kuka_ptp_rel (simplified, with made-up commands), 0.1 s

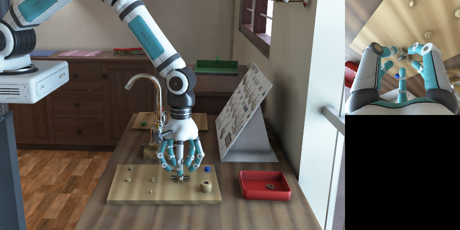R joints 17 49 93 0 38 -108, 611 -168 862, 0 -1 -100, -3 100 -1, 50, tips 0 -33 147, 32 -10 147, 19 27 147, -19 27 146, -31 -10 146. Torso joints 736. Base. Camera 678 -1242 1352, -8 95 -30, 100 8 0

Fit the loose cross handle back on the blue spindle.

PTP_REL {A1 -0.02, A2 0.67, A3 -0.17, A4 0.01, A5 -0.50, A6 0.02}
